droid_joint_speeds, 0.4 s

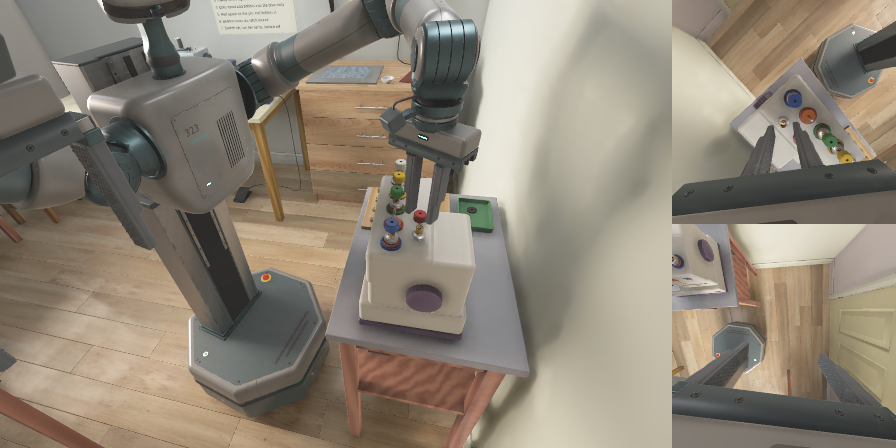R joints -2 123 30 107 -50 102 -149, 405 -447 472, 0 0 -100, 0 -100 0, 128. L joints 116 7 -104 77 -62 86 135, 625 -38 313, -1 0 -100, -94 35 1, 34. Torso joints 624. Base. Camera 710 -507 693, -37 66 -66, 90 43 -7

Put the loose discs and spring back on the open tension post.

[0.00, 0.00, 0.00, 0.00, 0.00, 0.00, 0.00, 0.00, -0.04, 0.01, -0.02, 0.04, -0.03, -0.05, 0.02, 0.74, 0.000, 0.000, 0.000, 0.000]
